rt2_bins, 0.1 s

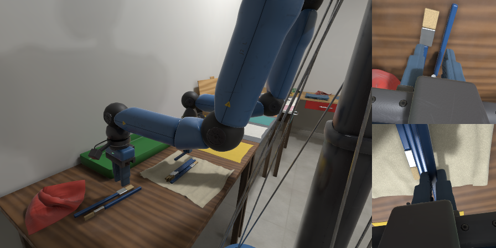R 408 -54 70, 1 0 -100, 100 0 1, 11. L 467 265 64, 0 0 -100, -99 12 0, 28. Base. Camera -2 626 456, 50 -80 -32, -84 -54 4

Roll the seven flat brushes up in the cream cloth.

0 127 137 127 128 128 128 241 132 138 124 128 128 126 178 128 128 128
